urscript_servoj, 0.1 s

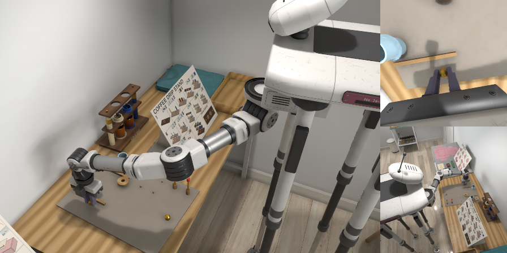R joints -59 87 105 66 86 76 93, 802 290 47, 0 0 -100, -99 17 0, 19. Torso joints 685. Base. Camera 217 1004 1126, 20 -74 -64, -96 -28 1
servoj([-1.0373, 1.5228, 1.8295, 1.1460, 1.5074, 1.3178, 1.6302])
rq_move(212)
set_torso([0.685])
set_base([0.000, 0.000, 0.0000])

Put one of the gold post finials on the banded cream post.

servoj([-1.0204, 1.5849, 1.7971, 1.2218, 1.4779, 1.3683, 1.5474])
rq_move(255)
